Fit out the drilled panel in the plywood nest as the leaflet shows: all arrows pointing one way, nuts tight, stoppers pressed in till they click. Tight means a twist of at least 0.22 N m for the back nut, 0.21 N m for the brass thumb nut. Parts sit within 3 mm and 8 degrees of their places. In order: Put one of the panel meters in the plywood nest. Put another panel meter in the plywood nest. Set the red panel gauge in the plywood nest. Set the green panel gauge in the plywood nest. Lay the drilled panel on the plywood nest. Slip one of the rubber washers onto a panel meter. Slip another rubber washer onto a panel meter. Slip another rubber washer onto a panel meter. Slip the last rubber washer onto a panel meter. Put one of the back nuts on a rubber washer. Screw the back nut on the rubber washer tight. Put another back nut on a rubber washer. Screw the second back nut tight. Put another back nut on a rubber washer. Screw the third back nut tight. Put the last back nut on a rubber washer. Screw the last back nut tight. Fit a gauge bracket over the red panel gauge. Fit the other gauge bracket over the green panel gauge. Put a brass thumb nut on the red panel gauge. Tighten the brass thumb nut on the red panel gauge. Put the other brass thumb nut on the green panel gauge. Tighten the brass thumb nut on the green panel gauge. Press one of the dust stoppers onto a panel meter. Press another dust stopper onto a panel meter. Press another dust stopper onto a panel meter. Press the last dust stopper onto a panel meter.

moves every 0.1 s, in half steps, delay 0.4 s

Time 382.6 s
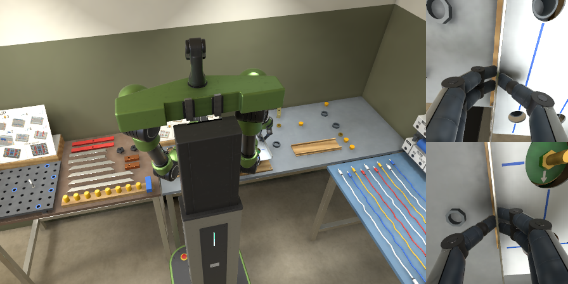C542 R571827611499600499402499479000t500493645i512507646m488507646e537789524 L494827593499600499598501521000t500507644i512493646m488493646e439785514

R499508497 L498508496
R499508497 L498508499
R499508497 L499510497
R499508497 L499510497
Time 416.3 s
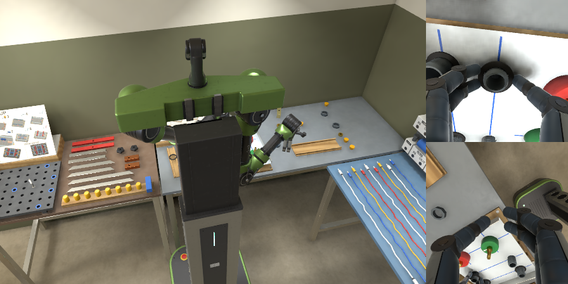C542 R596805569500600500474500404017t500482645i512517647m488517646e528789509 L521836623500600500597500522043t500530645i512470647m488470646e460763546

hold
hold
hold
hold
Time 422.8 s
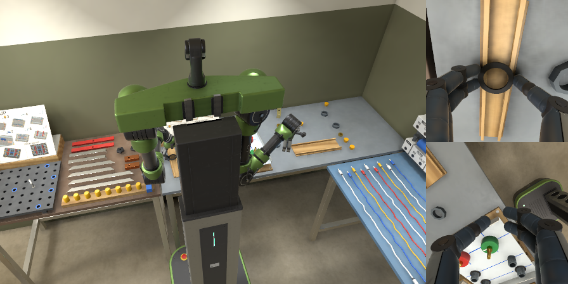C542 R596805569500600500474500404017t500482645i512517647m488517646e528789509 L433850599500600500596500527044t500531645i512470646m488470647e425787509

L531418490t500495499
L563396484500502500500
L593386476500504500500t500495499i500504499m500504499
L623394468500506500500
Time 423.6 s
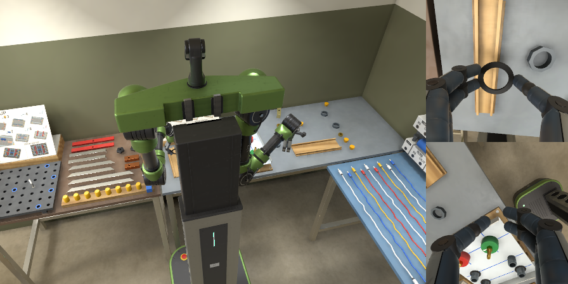C542 R596805569500600500474500404017t500482645i512517647m488517646e528789509 L441835598500600501596500526043t500531645i512470646m488470646e427788507

L674494456501510498500
L677498455501510498500
L675500454501508498500i500505499m500505500
L675506454499508497500
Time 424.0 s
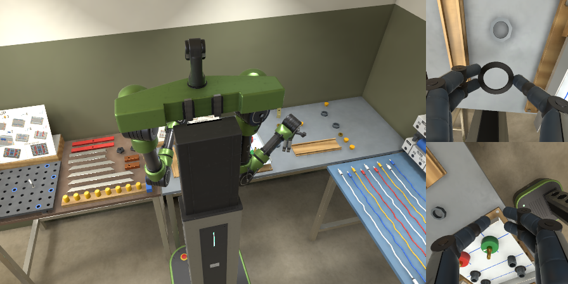C542 R596805569500600500474500404017t500482645i512517647m488517646e528789509 L465823592499600500598501522044t500530645i512470646m488470646e431788506

L674514456499508497500
L666522458499510497500t500495499i500504499
L650526462501508498500m500504499
L618528469501506498500t500496499i500503499
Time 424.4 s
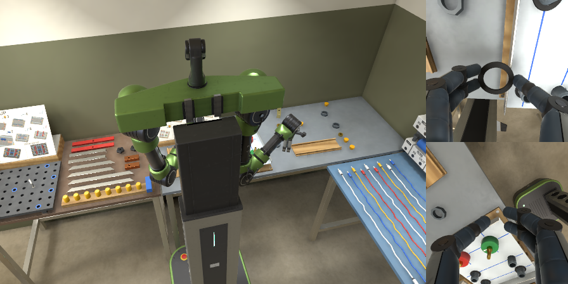C542 R596805569500600500474500404017t500482645i512517647m488517646e528789509 L493822585499600501599501516043t500531645i512470646m488470646e437787508

L579528477501504498500m500503499
L543524486
L518516492t500494499i500505499m500505499
Lt500493499i500506499m500506499
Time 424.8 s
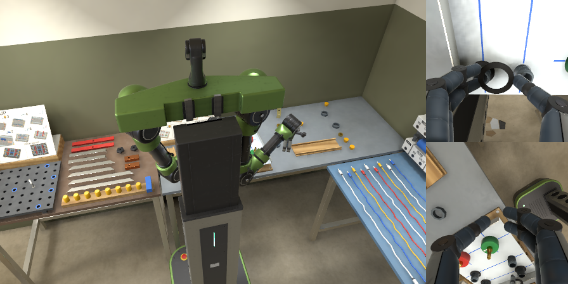C542 R596805569500600500474500404017t500482645i512517647m488517646e528789509 L520825579499600500599501512044t500531645i512470646m488470647e447784512

Lt500492499m500507499
Lt500493499
Lm500506499
L498500499t500495499i500505499m500505499
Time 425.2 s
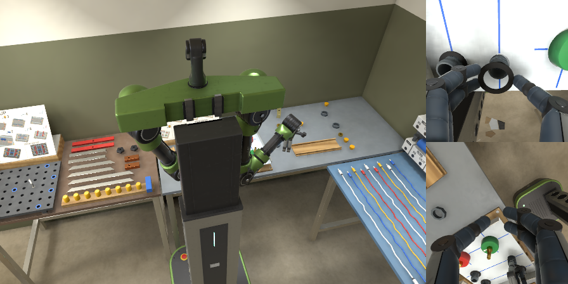C542 R596805569500600500474500404017t500482645i512517647m488517646e528789509 L530829576499600500599501510044t500531645i512470646m488470647e452783514

L499502502i500504500m500504499
L499506506t500496499
L498508508
L498510508
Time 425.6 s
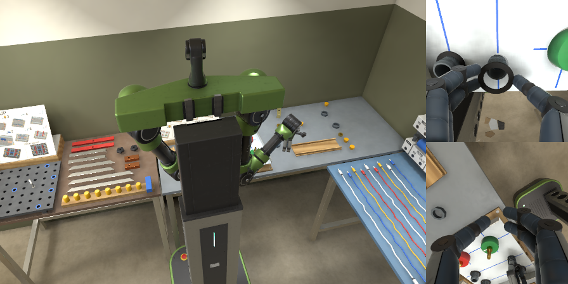C542 R596805569500600500474500404017t500482645i512517647m488517646e528789509 L530830576500600500599500510043t500530645i512470646m488470647e452783514

L500510504
L499510502
L498512499
L499512497
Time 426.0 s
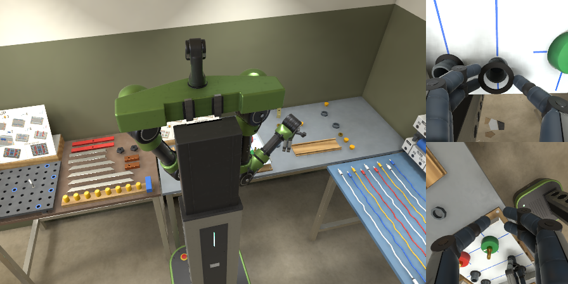C542 R596805569500600500474500404017t500482645i512517647m488517646e528789509 L530831577500600500599500510044t500531645i512470647m488470647e452783514

L498514496
L499512497
L499512497
L499512497
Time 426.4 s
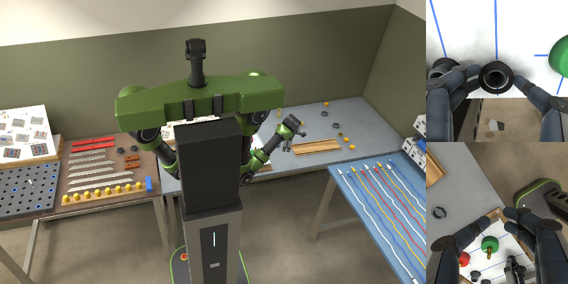C542 R596805569500600500474500404017t500482645i512517647m488517646e528789509 L530833578500600500599500510044t500531645i512470647m488470646e452782515

L499514497
L498514499
hold
hold
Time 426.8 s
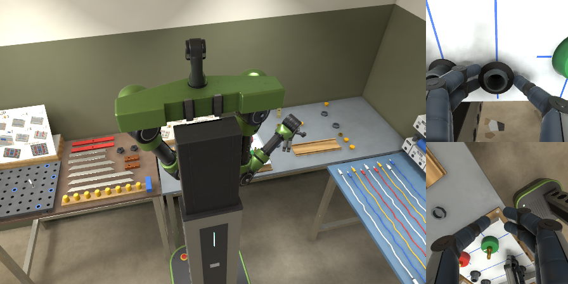C542 R596805569500600500474500404017t500482645i512517647m488517646e528789509 L531835578500600500599500510044t500531645i512470647m488470646e452783514

hold
Rt500495500i500505500m500505500 Lt500496499i500503499m500503499
R497500501t500487500i500513500m500513500 Lt500499500i500501500m500501500
R488504516500490500500t500480500i500521500m500520500 Lt500501500i500499500m500499500
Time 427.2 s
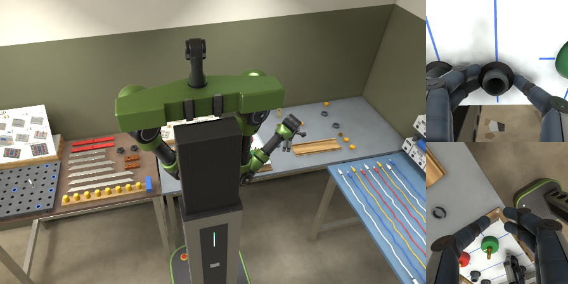C542 R596805569500600500474500404017t500482645i512517647m488517646e528789509 L531837578500600500599500510044t500531645i512470647m488470646e452783515

R475510539500480500500i500517500 L499498497t500502500i500498500m500498500
R451518576500462500500m500510500 L499488497t500503500i500496500m500496500
R429526605500446500500 L497474501t500504500i500495500m500495500
R407532624501434498500 L488454509500498500500t500508500i500492500m500492500
R390536628503430499500 L472440523500494500500i500493500m500493500
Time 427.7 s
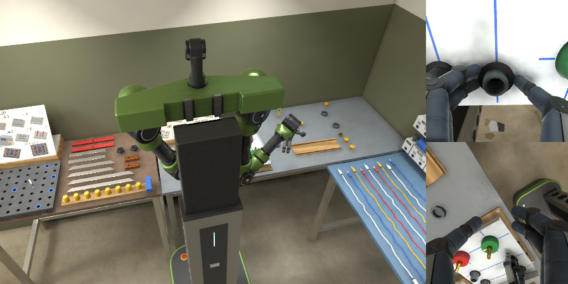C542 R595806570500600500476500403047t500467646i512532647m488531646e528789509 L531837578500600500599500510046t500532645i512470647m488470646e452782515

R375536622502430501500 L444444548500484500500
R364536613502430501500 L411456573500476500500
R354534602502430501500 L385468590500468500500
R348534594503432502500 L367474596500464500500
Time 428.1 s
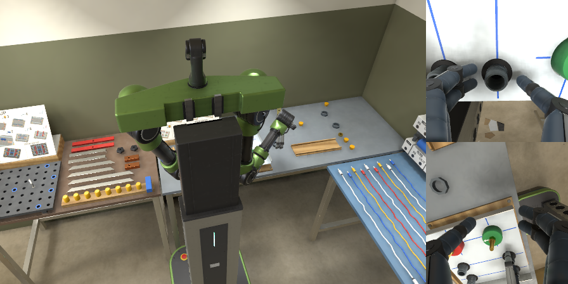C542 R584810586501600499504499400059t500461645i512538647m488537646e531789510 L530833579500600500599500511058t500538645i512463647m488463646e452782515

R340534583503434502500 L358478593500464500500
R336534571501434503500 L352478587500462500500
R329534558501434503500 L347478579500462500500
R325532546501436503500 L345476571500462500500
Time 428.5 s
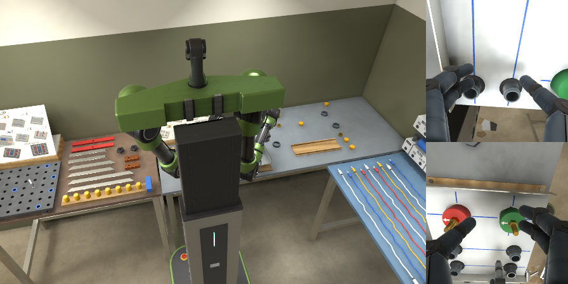C542 R563816604501600499541499409059t500461645i512538647m488538646e535789515 L516826590500600500597500523064t500541645i512460646m488460646e449783517

R321530532501438503500 L340476564500462500500
R318524521502438501500 L336476554500462500500
R319516508502438501500 L332478545502462501500
R316508497502438501500 L330478537502462501500
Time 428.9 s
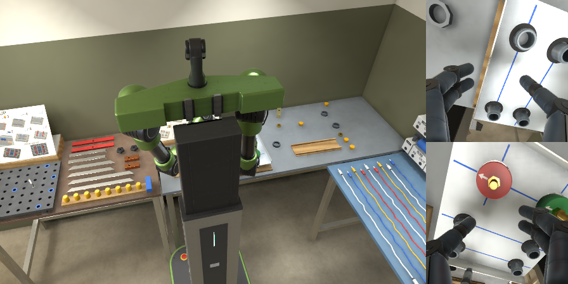C542 R538822616501600499571499429059t500461645i512538647m488538646e536789521 L493823605501600500590499543064t500541645i512460646m488460646e442783520

R317502483501440503500 L329478527501462503500
R319502473501440503500 L328478517499462502500
R322508463501442503500 L327478507499462502500
R328518453501444503500 L327476498500462500500
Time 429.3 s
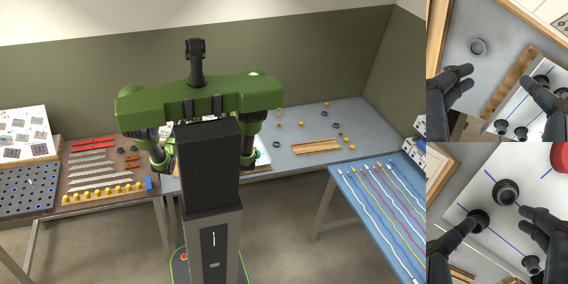C542 R510826620501600500590499457059t500461645i512538647m488538646e534788528 L467819614501600500579499561064t500541645i512460646m488460646e435784521

R348534450499450502500 L328476489499460502500
R373546451499458502500 L328476480501460503500
R409548461499470502500 L330478470499460502500
R438540471501480503500 L332478462501460503500
